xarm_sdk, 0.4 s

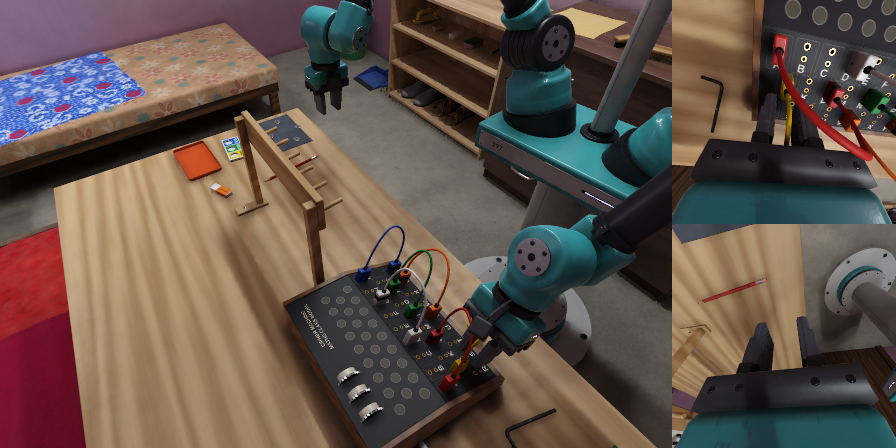R 502 -450 160, 1 0 -100, -99 12 -1, 32. L 699 208 85, 46 -6 -89, -12 -99 0, 21. Camera 1038 347 689, -39 -59 -71, -80 60 -5
right.set_servo_cartesian([502.3, -449.7, 159.8, -179.6, 0.1, -96.7])
right.set_gripper_position(290)
left.set_servo_cartesian([699.5, 208.1, 85.4, 180.0, -27.5, -6.9])
left.set_gripper_position(191)

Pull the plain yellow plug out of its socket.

right.set_servo_cartesian([502.2, -449.7, 159.7, -179.6, 0.1, -96.7])
left.set_servo_cartesian([709.2, 206.2, 68.0, 179.5, -27.4, -6.6])
